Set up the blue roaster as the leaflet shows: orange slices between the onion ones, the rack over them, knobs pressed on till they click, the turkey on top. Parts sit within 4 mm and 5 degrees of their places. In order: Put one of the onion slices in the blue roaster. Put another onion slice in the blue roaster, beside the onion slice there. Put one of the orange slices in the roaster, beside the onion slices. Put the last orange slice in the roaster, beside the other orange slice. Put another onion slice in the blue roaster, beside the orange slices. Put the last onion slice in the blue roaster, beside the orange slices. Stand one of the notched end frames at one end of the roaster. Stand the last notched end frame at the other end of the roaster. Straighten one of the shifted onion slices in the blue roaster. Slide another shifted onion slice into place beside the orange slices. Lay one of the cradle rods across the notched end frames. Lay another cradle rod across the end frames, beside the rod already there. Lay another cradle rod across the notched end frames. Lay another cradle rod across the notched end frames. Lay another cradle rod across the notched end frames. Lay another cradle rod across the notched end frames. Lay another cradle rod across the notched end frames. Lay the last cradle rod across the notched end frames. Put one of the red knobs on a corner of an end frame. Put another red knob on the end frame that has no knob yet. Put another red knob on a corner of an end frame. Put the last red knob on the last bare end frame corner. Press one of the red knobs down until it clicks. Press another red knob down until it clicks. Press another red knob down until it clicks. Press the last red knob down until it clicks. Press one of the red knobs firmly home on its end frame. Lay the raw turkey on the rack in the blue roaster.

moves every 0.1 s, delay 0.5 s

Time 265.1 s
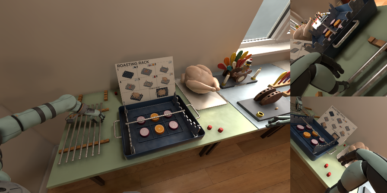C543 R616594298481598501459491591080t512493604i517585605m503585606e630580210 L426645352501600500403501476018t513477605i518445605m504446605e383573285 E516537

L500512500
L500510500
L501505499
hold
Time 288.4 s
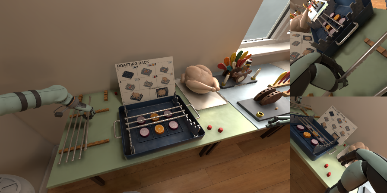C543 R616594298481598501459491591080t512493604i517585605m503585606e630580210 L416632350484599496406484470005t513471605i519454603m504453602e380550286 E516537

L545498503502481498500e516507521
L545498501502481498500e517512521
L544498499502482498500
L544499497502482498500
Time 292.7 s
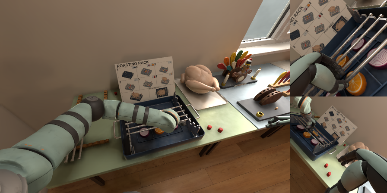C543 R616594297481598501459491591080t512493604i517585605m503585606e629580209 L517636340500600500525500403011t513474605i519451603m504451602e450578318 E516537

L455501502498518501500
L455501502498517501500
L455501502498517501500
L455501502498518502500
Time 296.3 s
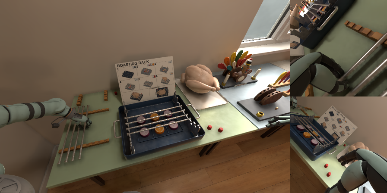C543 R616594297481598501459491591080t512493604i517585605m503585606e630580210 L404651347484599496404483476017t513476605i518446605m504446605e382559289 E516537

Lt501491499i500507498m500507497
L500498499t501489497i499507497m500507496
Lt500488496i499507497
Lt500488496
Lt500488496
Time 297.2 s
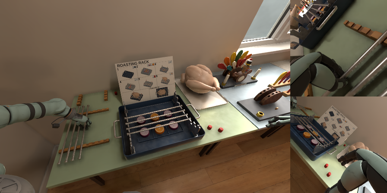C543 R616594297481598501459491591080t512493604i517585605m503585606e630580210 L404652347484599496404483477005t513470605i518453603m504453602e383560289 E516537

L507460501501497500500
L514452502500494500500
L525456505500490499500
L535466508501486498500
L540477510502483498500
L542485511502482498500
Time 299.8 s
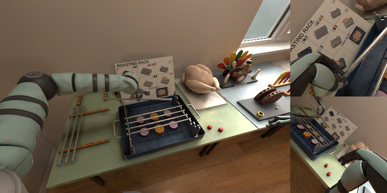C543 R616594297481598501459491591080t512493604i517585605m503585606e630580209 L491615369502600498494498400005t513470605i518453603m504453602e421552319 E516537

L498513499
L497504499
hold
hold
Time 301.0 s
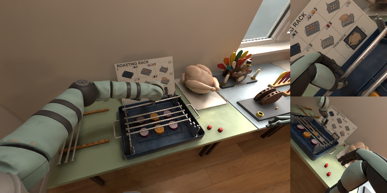C543 R616594297481598501459491591080t512493604i517585605m503585606e629580209 L510628374503600501520500402005t513470605i518453603m504453602e446563322 E516537

L499505499
hold
L499499499
hold
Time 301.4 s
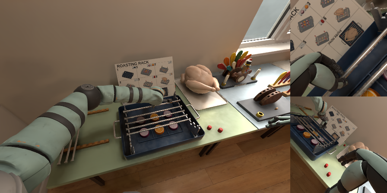C543 R616594297481598501459491591080t512493604i517585605m503585606e629580209 L510637374502600501520500402005t513470605i518453603m504453602e449567321 E516537

hold
Lt500492497i500504498m500503498
L499498499t500498500i500501500m500501500
L499496499t500501500i500499500m500499500
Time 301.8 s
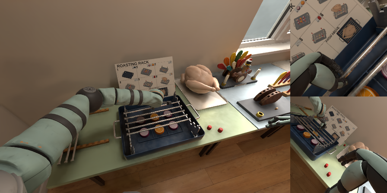C543 R616594297481598501459491591080t512493604i517585605m503585606e630580209 L510640374502600501520500402004t513470605i518453603m504453602e450569321 E516537

L499492499t500501500i500499500m500499500
L498478499t500502500i500498500m500498500
L496464500500501500500t500502500i500498500m500498500
L487457502500505500500t500504500i500497501m500497502
L477456504499509500500i500497501m500497502e470472503
L465467507499513501500i500497501m500497502
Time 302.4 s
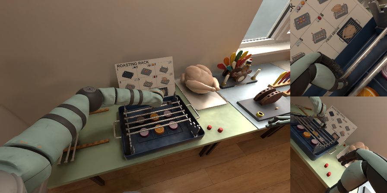C543 R616594297481598501459491591080t512493604i517585605m503585606e630580209 L510640374502600500520500402007t513471605i518452604m504452602e449569321 E516537

L457480509499517501500i500498501m500497502
L453490510498518501500
L452496510498518501500i500499501
L453498509499518501500m500499500
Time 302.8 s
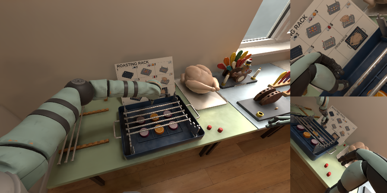C543 R616594297481598501459491591080t512493604i517585605m503585606e629580209 L507627375502600501516501401012t513474605i518449604m504450602e443561323 E516537

L453498507499518501500
L453498503499518500500
L453498499499518500500
L453498495499519501500
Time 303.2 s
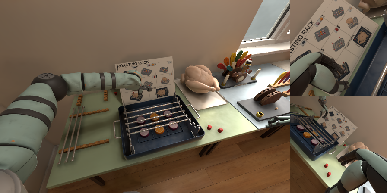C543 R616594297481598501459491591080t512493604i517585605m503585606e630580209 L488617379500600499489499401017t513476605i518446605m504446605e424554320 E516537

L452498492499519501500
L452498487499518501500
L452498482499518501500
L453498478499518501500
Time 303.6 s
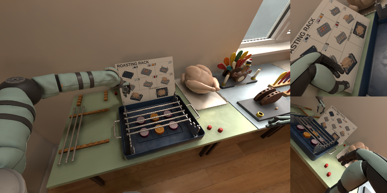C543 R616594297481598501459491591080t512493604i517585605m503585606e630580209 L467617382499600498462497407018t513476605i518446606m504445605e408553313 E516537

L454499474498518501500
L455499471498518501500
L456499469498517501500
L457500467498516501500
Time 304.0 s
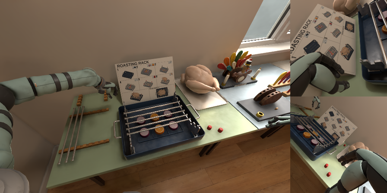C543 R616594297481598501459491591080t512493604i517585605m503585606e630580209 L449616379497600497441496419018t513476605i518446606m504445605e395551304 E516537

L458502467498517501500e489488479
L459508468498517501500
L461516470498515501500
L466527473498513501500
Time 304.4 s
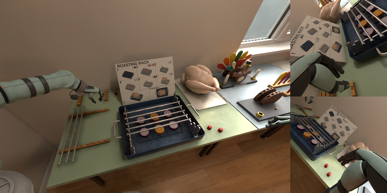C543 R616594298481598501459491591080t512493604i517585605m503585606e630580210 L426616367494600498420494441018t513476605i518446606m504445605e384548293 E516537

L472537478498511501500
L481544485499508501500
L489546491500505501500e501534505
L495538495e501535502
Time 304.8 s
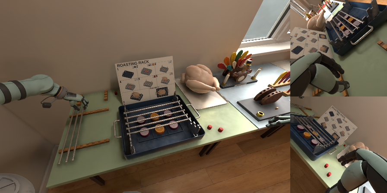C543 R616594297481598501459491591080t512493604i517585605m503585606e630580210 L408618353492600498408492461018t513476605i518446606m504445605e379543283 E516537

L498527497e502526502
L500514498e502514502
Le501504501
hold
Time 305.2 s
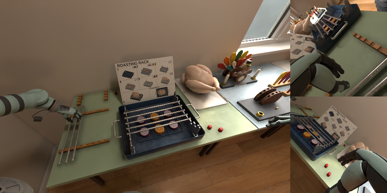C543 R616594298481598501459491591080t512493604i517585605m503585606e630580210 L397636345491600498403491475018t513476605i518446606m504445605e378549282 E516537

L501498499500500500500
L500499499
L500504499
L501510500
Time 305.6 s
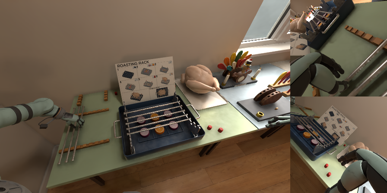C543 R616594298481598501459491591080t512493604i517585605m503585606e630580210 L396646345491600498403491476018t513476605i518446606m504445605e378561282 E516537

L501511500e502516500
L500510500
hold
L501500500
hold
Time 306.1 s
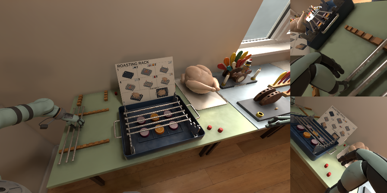C543 R616594298481598501459491591080t512493604i517585605m503585606e630580210 L396647345491600498403491476018t513476605i518446606m504445605e378562283 E516537

hold
Lt500494500i500503500m500504500
Lt500491499i500507498m500507497
Lt501490498i500507498m500507497
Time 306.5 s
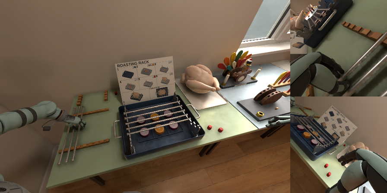C543 R616594297481598501459491591080t512493604i517585605m503585606e630580210 L396652345491600498403491476018t513476605i518446606m504445605e379566282 E516537

Lt501488497i500507498m500507497
Lt501488496i500507497m500507496
L500498499t500488496
Lt500487496
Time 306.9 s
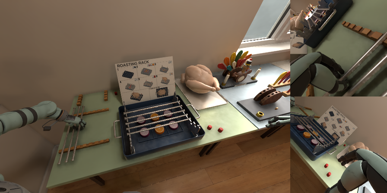C543 R616594298481598501459491591080t512493604i517585605m503585606e630580210 L396652345491600498403491476014t513474605i518447606m504447605e379567283 E516537

Li499506498m501506497
hold
hold
L500486499
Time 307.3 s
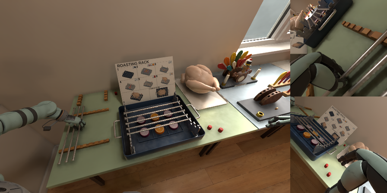C543 R616594298481598501459491591080t512493604i517585605m503585606e630580210 L396652345491600498403491476005t513470605i518452604m503452603e379567282 E516537

L501473499e494488493
L505461499500502500500e494479494
L510452499499504500500
L520450500499507499500
L529455501499510499500
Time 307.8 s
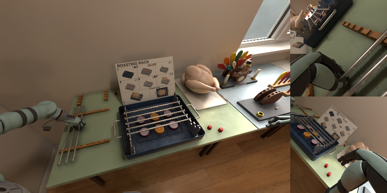C543 R616594298481598501459491591080t512493604i517585605m503585606e630580210 L396652345491600498403491476005t513470605i518452604m504452602e379567282 E516537

L538464503499513499500
L545473503499515499500
L549482503499517499500
L551488503499518498500
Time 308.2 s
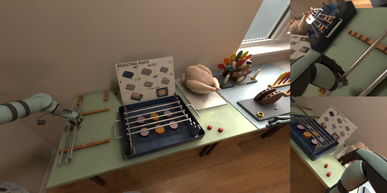C543 R616594298481598501459491591080t512493604i517585605m503585606e630580210 L398637345490600498403490479005t513470605i518452604m504452602e377557280 E516537

L551492503498518498500
L550494502499518499500
L551494500499518499500
L550493499499518499500
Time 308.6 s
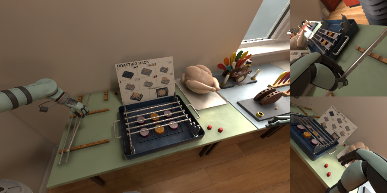C543 R616594298481598501459491591080t512493604i517585605m503585606e630580210 L414622346491600499400491498005t513470605i518452604m504452602e378552283 E516537

L549494497499518499500e530509528
L549494495499518499500
L549494493499518499500
L549494492499518499500
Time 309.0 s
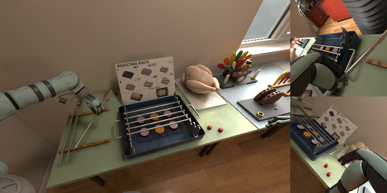C543 R616594298481598501459491591080t512493604i517585605m503585606e630580210 L436619348492600499404493526005t513470605i518452604m504452602e386559294 E516537

L548494490500518499500
L548494488500518499500
L547493487499517498500
L547493485499517499500
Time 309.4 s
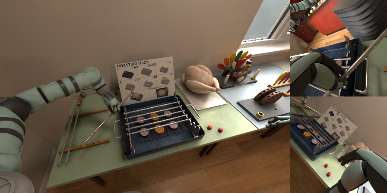C543 R616594297481598501459491591080t512493604i517585605m503585606e630580209 L456617348493600499413494549005t513470605i518452604m504452602e399564306 E516537

L547494484499518499500
L547494483499518499500
L546495484499518499500
L545498484499517499500
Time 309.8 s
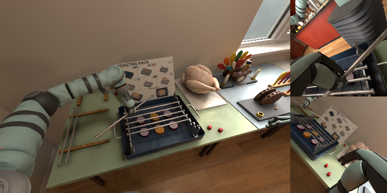C543 R616594297481598501459491591080t512493604i517585605m503585606e630580209 L480615343493600500432496573005t513470605i518452604m504452602e415567315 E516537

L540512486500515499500
L531525488500512499500
L516527493500507499500
L504523497
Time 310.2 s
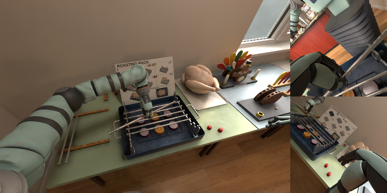C543 R616594297481598501459491591080t512493604i517585605m503585606e630580209 L501614337494600499455498589005t513470605i518452604m504452602e435568321 E516537

L499513499
hold
hold
hold
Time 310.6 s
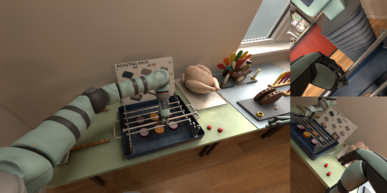C543 R616594297481598501459491591080t512493604i517585605m503585606e629580209 L519619331495600499477500597005t513470605i518452604m504452602e456571320 E516537

L497505500501500497500
L495512501501501495500
L495514500
L497513499
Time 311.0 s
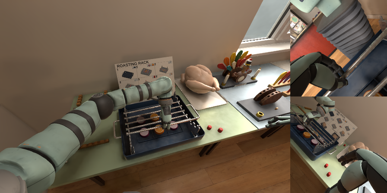C543 R616594297481598501459491591080t512493604i517585605m503585606e630580209 L521626330495600499479500598005t513470605i518452604m504453602e459574318 E516537

L499514499
L499513499
L499512499
L498511499
